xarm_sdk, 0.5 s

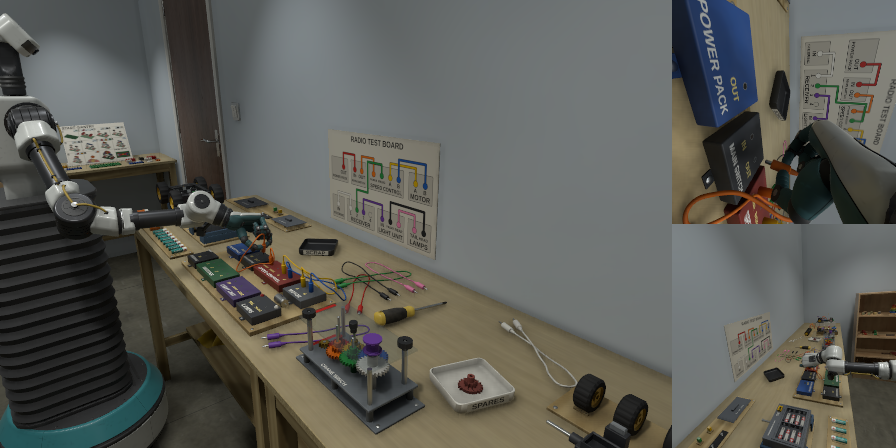R 495 -641 69, 23 -71 -66, 96 26 6, 0, tips 18 35 106, 19 56 108, 7 45 63, -10 44 56, -22 42 50. Base. Camera -60 -1749 533, 56 77 -31, 80 -60 -3
arm.set_servo_cartesian([495.3, -641.1, 69.4, 174.7, 48.5, 100.8])
arm.set_gripper_position(3)
arm.move_thumb(18.2, 35.3, 105.6)
arm.move_index(18.6, 56.4, 107.8)
arm.move_middle(6.8, 45.0, 62.6)
arm.move_ring(-10.1, 43.5, 55.7)
arm.move_little(-21.8, 41.7, 50.3)
base.move(0.0, 0.0, 0.0)

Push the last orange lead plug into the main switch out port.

arm.set_servo_cartesian([496.4, -642.9, 54.8, 174.3, 49.4, 100.6])
arm.set_gripper_position(0)
arm.move_thumb(19.0, 46.6, 100.4)
arm.move_index(20.5, 45.4, 101.8)
arm.move_middle(6.8, 45.0, 62.7)
arm.move_ring(-10.2, 43.4, 54.7)
arm.move_little(-21.2, 41.1, 51.2)
base.move(0.0, -0.1, 0.0)
